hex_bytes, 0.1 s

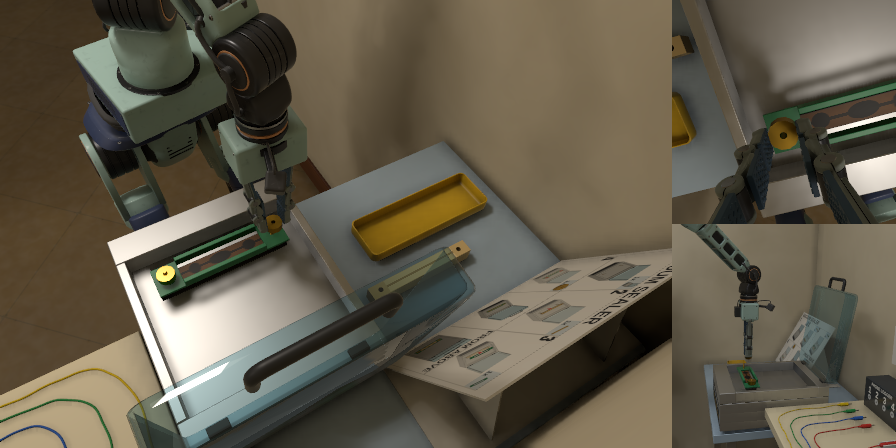R -73 602 448, 0 100 1, -87 0 -50, 25. Base. Camera 805, 3 81 58, 100 -4 0

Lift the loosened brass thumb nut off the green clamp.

8A07DB81F8067F8A6CFFF800800800
